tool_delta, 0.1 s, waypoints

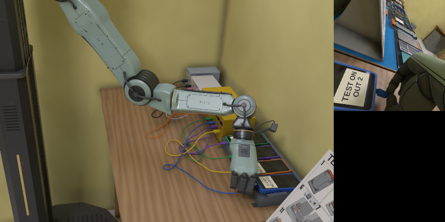R 283 794 922, 3 100 -1, -13 0 -99, 0, tips 18 48 129, 25 62 131, 8 53 85, -13 49 75. Base. Camera 830, 2 49 87, 100 -5 0

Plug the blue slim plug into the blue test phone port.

R499500506500500500501t505506497i501495497m500500499r500500499 B500500500
